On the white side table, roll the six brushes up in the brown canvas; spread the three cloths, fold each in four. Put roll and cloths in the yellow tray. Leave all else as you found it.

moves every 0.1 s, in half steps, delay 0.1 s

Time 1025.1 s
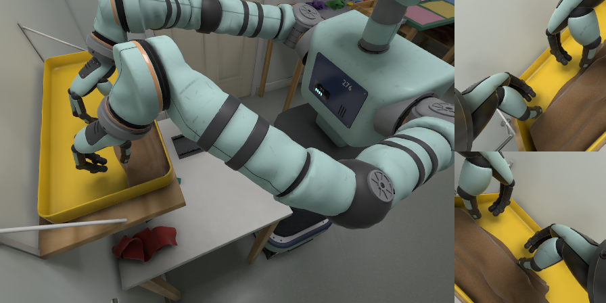C554 R443581328504599489414497449021t513523605i518556605m503556605e489565409 L455581302494599510595503530020t512477604i517444605m503444605e545567283

R505494543508508502500 L525494495493492496500
R504494547508508502500 L529494492494492495500
R503496548508508502500 L530494493494492495500
R505496547508508502500 L530494493494494495500
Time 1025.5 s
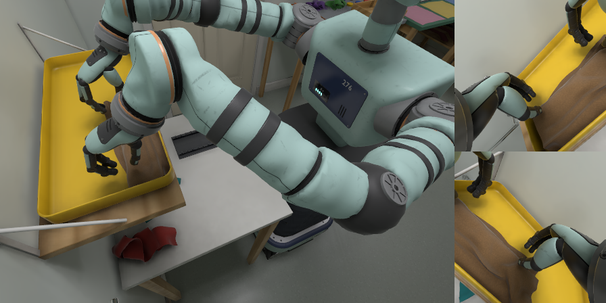C554 R443581337501600494411499454021t513523605i518556605m503556605e488564415 L460581301497600504593502536020t512477604i517444605m503444605e547565280

R505494543506506501500 L526494493494494495500
R505494538506504501500 L523496494496494496500
R504496529504504500500 L519496498
R504498518 L513496500498498499500
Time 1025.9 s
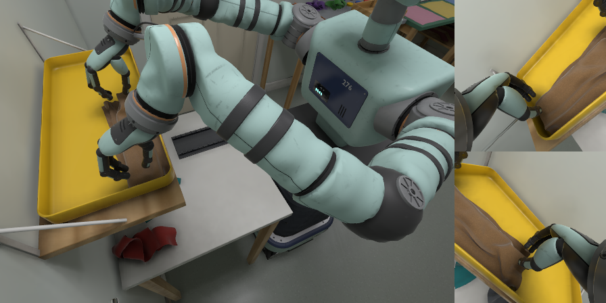C554 R444580347500600499409499458021t513523605i518556605m503556605e487563423 L465580299499600500592500540020t512477604i517444605m503444605e549564278

R504500509503502499500 L509500500
R504504504 L506504501
R504508502 L504510500
R504512502 L504514500
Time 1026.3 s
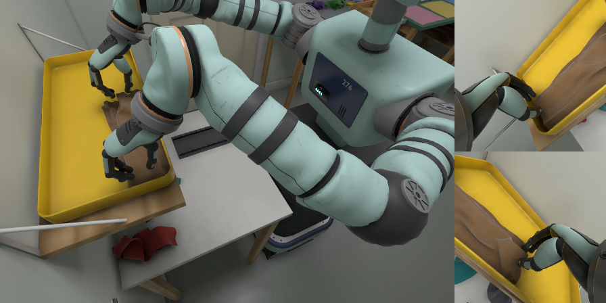C554 R444581348500600500409500459021t513523605i518556605m503556605e487563425 L466581299500600500591501541020t512477604i517444605m503444605e550564276

R504516502 L504516502
R504516502 L504514502
R504512502 L504512502
R504508500 L504508502
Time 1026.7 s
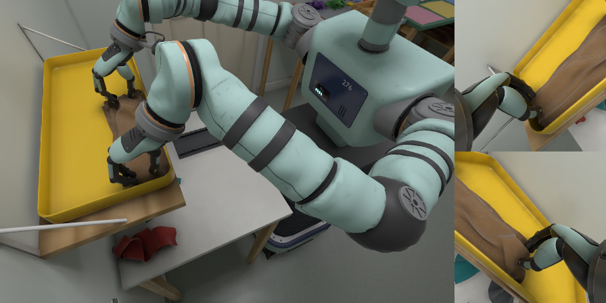C554 R444585349500600500409500459021t513523605i518556605m503556605e486565426 L467585299500600500591501541020t512477604i517444605m503444605e551566275

L504504502
Lt501497500i500501500
R502498501 Lt501492498i500504499m501502499
Lt501487497i500508498m501504499
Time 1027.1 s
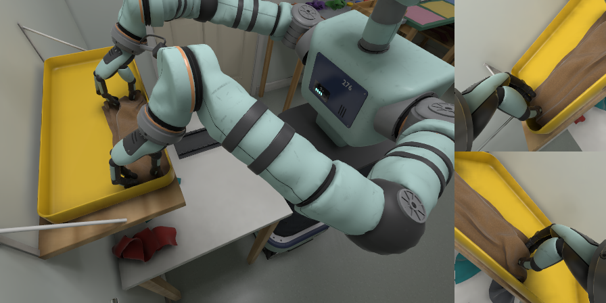C554 R444586348500600500409500459021t513523605i518556605m503556605e486565426 L467586299500600500591500541019t513476604i517445605m503444605e551567275

Lt501490497i500506498
Lt500496499i500503499m500502500
Lm500501500
R504496502 Li500500501
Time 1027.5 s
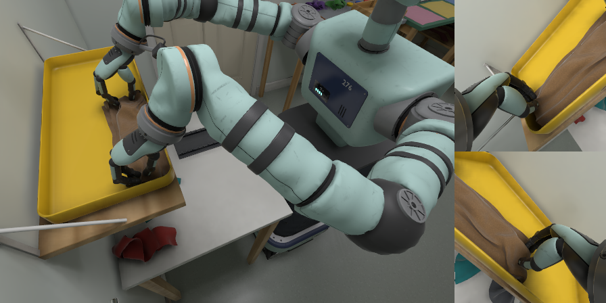C554 R444587348500600500409501459021t513523605i518556605m503556605e486566426 L467586299500600500591500541004t514466601i517451603m504448604e551567275

Rt500498500i500502500m500502500 L503496499t500502501i500499501
R504492502t500495500i500505500m500505500 L503492499t500504502i500497501m500498501
R502486501 L502488501t499510502i500493501m500495501
R502482501499500502500m500503500 L504482502t499514502i500490501m500492501
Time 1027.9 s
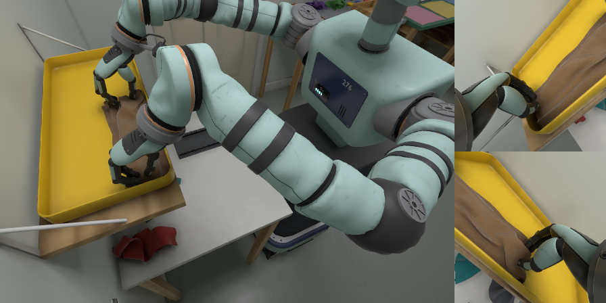C554 R444586349501600500409501459026t512520605i518559605m503559605e486565426 L467586299500600500591500541008t513469603i517449604m504447604e551566275

R504480500 L504480502
R504482500 L504482502500498500500
R502486501t500499500i500501500m500501500 L504486502t500502500i500499500m500499500
Rt500493500i500507500m500507500 L502492501t500506500i500495500m500494500
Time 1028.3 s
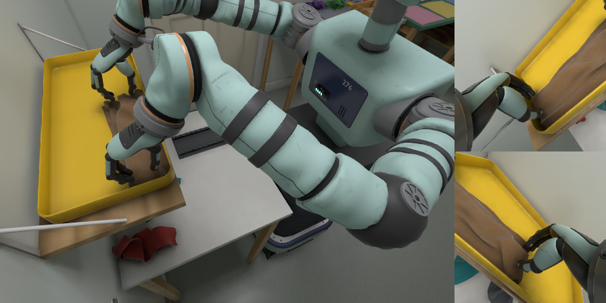C554 R444583348500600500409500459030t512518605i518561605m503561605e486564426 L467583299500600500591500541028t512481604i517440605m504440605e551565276

R502494501t500488500i500512500m500512500 Lt500511500i500489500m500489500
Rt500483500i500516500m500516500 L502496501t500516500i500484500m500484500
Rt500483500i500517500m500517500 Lt500514500i500486500m500486500
hold
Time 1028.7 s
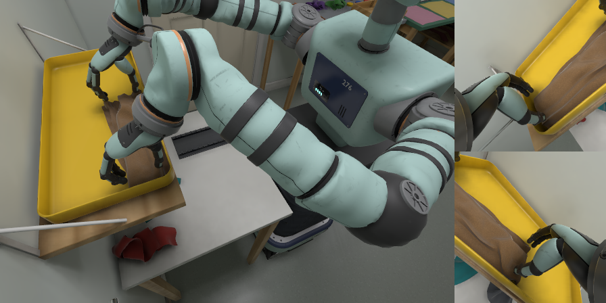C554 R444582348500600500409500459057t512505605i518574605m503574605e486563425 L466582299500600500591500541053t512493604i518428605m504428605e550564276

Rm500506500
Lm500499500
hold
R502498501t500498499 L502496501
R500496500 L499496502
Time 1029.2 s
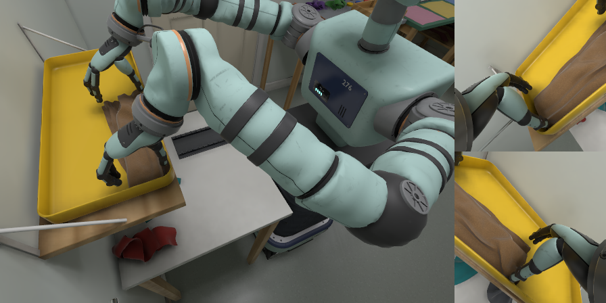C554 R444582348500600500409500459074t512497605i518583605m503583606e486563425 L466582299500600500591500541065t512499604i518422605m504422605e550564276

R498496499 L498496504
R498496499 L498496504
R498496499 L498498504
R498496499 L497498505
